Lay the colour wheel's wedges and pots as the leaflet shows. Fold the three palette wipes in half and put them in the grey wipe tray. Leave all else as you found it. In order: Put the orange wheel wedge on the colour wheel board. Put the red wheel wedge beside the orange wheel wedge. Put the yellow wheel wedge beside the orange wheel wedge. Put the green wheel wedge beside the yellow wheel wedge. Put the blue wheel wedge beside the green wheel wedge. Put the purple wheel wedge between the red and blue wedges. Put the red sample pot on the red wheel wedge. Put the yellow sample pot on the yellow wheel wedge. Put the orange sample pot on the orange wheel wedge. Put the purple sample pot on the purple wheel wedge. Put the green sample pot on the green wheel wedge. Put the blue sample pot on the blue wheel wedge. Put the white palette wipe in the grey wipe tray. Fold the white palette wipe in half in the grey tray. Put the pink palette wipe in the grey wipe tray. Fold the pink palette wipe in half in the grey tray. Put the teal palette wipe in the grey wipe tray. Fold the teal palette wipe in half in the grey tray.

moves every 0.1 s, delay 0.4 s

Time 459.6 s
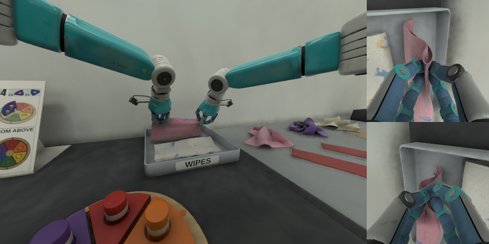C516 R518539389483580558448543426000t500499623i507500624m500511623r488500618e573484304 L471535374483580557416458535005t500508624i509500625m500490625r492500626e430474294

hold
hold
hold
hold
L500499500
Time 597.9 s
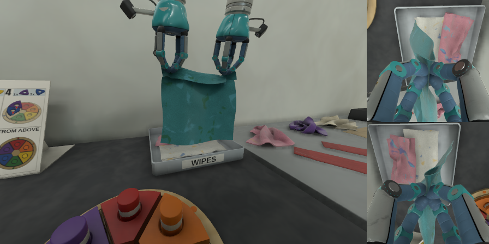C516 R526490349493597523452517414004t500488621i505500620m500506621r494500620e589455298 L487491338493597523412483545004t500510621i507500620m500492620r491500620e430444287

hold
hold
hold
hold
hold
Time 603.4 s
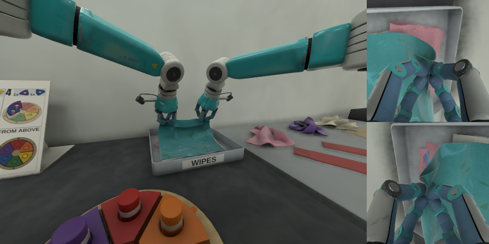C516 R516534383484584552450538422004t500488621i505500620m500506621r494500620e576482304 L477535372484584552415462536004t500510620i508500620m500492620r491500620e436472293

hold
L500498499
hold
hold
hold
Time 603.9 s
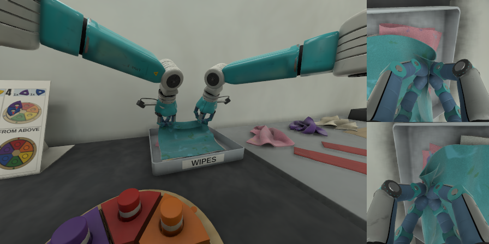C516 R515536386484583553450540423004t500488621i505500620m500506621r494500620e572485304 L476538375483583554415460535004t500510620i508500620m500492620r491500620e439475293

R501499497499500500500 L501499497499500499500
R501499495498500500500 L501499495498500499500
R502499493497500499500 L502499493496500499500
R503500490495500499500 L503499491494500498500
R503500488493500499500 L503500488493500498500
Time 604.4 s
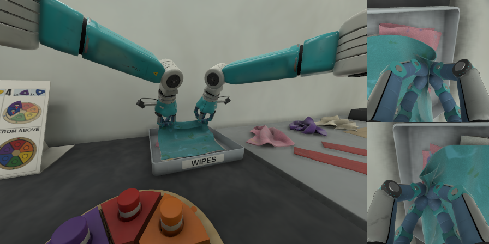C516 R515536386484583553450539423004t500488621i505500620m500506621r494500620e572485304 L476538375484583553415461535004t500510620i508500620m500492620r491500620e438475293

R503501486492500498500e501495500 L503501486492500498500
R504502485491500497500 L504502485491500497500
R505503484490500497500 L504503485490500497500
R504504485490500497500 L504503485490500497500
R503504485490500497500 L504504485490500497500
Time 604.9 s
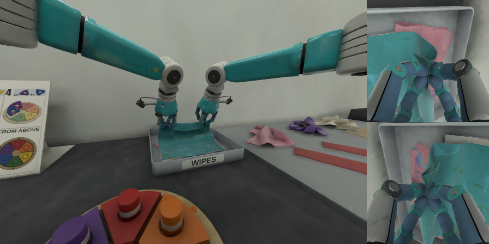C516 R517537381486588545451533420004t500488621i505500620m500506621r494500620e573484304 L478538370486588545414467539004t500510620i507500620m500492620r491500620e438475293

R503505485490500497500 L503505485490500497500
R503506486490500497500 L503506486490500497500
R503507488490500497500 L503507488490500497500
R503507490490500497500 L503507490490500497500
R502507491490500497500t500512493 L502507492490500497500
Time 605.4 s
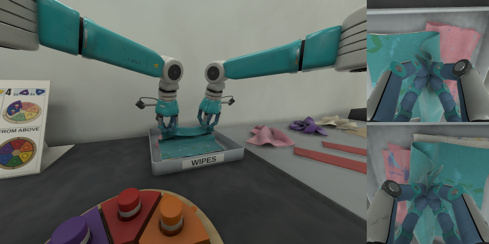C516 R519540373491595528452521415004t500488621i505500620m500506621r494500620e573483304 L480541362491596528412479544004t500510620i507500620m500492620r491500620e437476293

R502507492490500497500 L502506492490500497500
R501506493492500497500 L502505493492501497500
R501504495494500498500 L501504495494500498500
R501502496495500499500 L501503497495500499500
R501501497496500499500 L501502497497500499500
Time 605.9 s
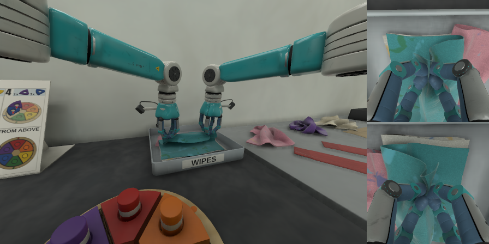C516 R520545367497599510453507412004t500488621i505500620m500506621r494500620e567485304 L481546356497599510412493546004t500510620i507500619m500492620r491500620e440480293

R500500498
hold
L500498499500500500500
hold
hold
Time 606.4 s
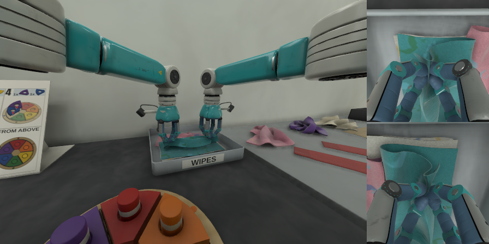C516 R521547365499600500453500412004t500488621i505500620m500506621r494500620e560486304 L482548354500600500412500547004t500510620i507500619m500492620r491500621e447484292

hold
R500498500501500500500 L500498501501500500500
R499498502502500501500 L499498502502500501500
R498498505503500501500 L498498504503500501500
R498498507504500501500 L498498506504500501500
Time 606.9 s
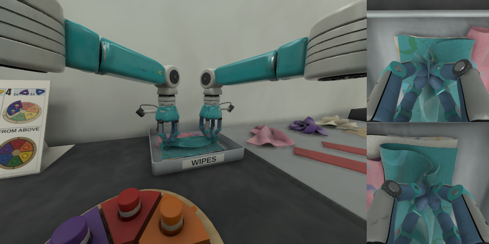C516 R521547365500600500453500412004t500488621i505500620m500506621r494500620e559486304 L482548354500600500412500547004t500510620i507500619m500492620r491500621e446484292

R497498508504500501500 L497498507504500501500
R497498508504500501500 L498498507504500502500
R496498508505500501500 L498498507505500502500
R497498507505500501500 L498499506505500501500
R499501503 L498501503
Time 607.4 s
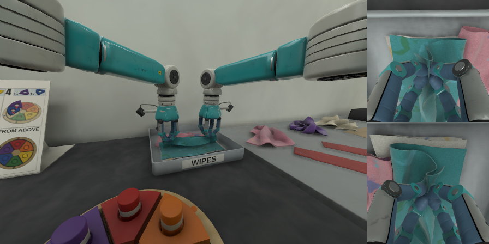C516 R520547368498600505453503412004t500488621i505500620m500506621r494500620e559486304 L481548357499600505412497547004t500510620i507500619m500492620r491500621e446484292

R500505499500500500500 L499505499499500500500
R501506496498500500500 L501506496498500500500
R502505493497500499500 L502505493497500499500
R502504492497500499500 L501504493497500499500
R502504492496500499500 L502504493497500499500
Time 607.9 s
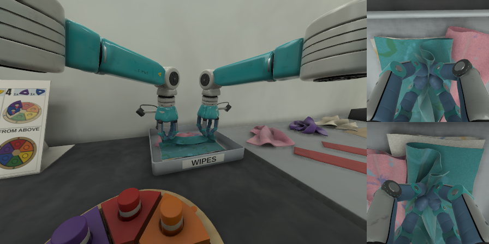C516 R519548372497599511453508412004t500488621i505500620m500506621r494500620e557487303 L480549360497599511412492546004t500510620i507500619m500492620r491500621e447484292

R502505494 L503505494497500499500
R501506495498500499500 L501505496
R501504497 L500504498499500500500
R500502499 L500502499
L501501499
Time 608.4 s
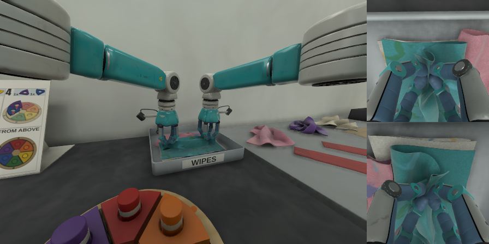C516 R520551369498600505453504412004t500488621i505500620m500506621r494500620e557488303 L481552357498600505412496547004t500510620i507500619m500492620r491500621e448486291

hold
hold
L499498499
hold
hold
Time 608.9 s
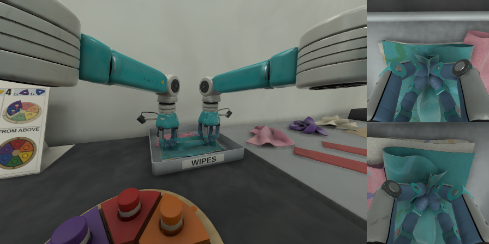C516 R520553368499600504453503412004t500488621i505500620m500506621r494500620e555490303 L481555357499600503412497547004t500510620i507500619m500492620r491500621e453489289

R500499499
R500498499 L500497499
R500495499501500501500 L500495500501500500500
R500490500502500501500 L500491500502500500500
R500487501503500501500 L500487501503501501500
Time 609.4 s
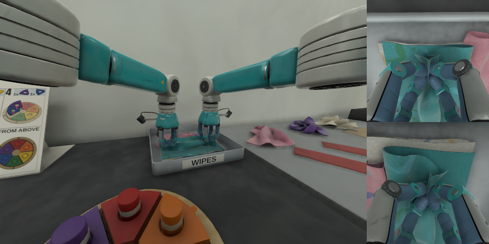C516 R520553368499600504453503412004t500488621i505500620m500506621r494500620e555490303 L481555357499600503412497546004t500510620i507500619m500492620r491500621e452488290

R499484503504500501500 L499484503505501501500
R499483504506500502500 L499483504506500501500
R498484506508500502500e515489502 L498483506507499502500
R498485508509500503500 L497484507509500503500
R498485509510500503500 L497485508510500503500
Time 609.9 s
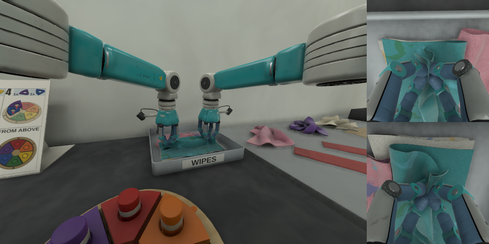C516 R520550369498600507453505412004t500488621i505500620m500506621r494500620e559488303 L481551357498600507412495547004t500510620i507500619m500492620r491500621e448486291

R497486510510500503500 L496487510510500503500
R496487511510500503500 L497488511510500503500
R497488512510500504500 L497488512510500503500
R496490512511500504500 L496490512511500503500
R497492514511500503500 L496492513511500503500
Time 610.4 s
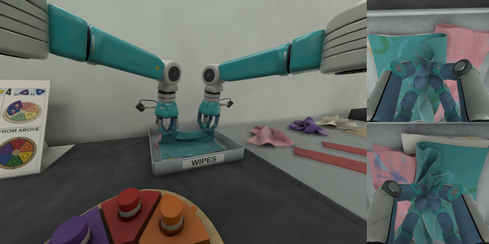C516 R518542373493597522453517413004t500488621i505500620m500506621r494500620e567484304 L480543362493597522412484545004t500510620i507500619m500492620r491500620e440479293

R496495514511500503500 L496494514511500503500
R495497515511500503500 L496497515511500503500
R496499515511500503500 L496499515510500503500
R496501514510500503500 L496501514510500503500
R496502513509500503500 L496502513509500503500
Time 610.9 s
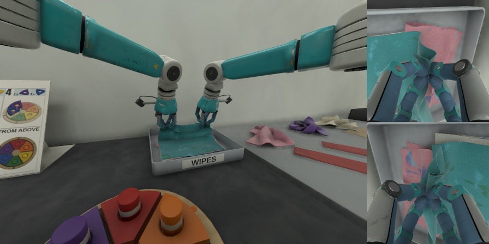C516 R516537381487591541451530418004t500488621i505500620m500506621r494500620e570482304 L477538370488591541414470541004t500510620i508500620m500492620r491500620e438476293

R497501511507500502500 L497501511508500502500
R498499508506500501500 L497500508506500502500
R498499505504500501500 L498499505504500501500
R498499503503500501500 L499499503503500501500
hold
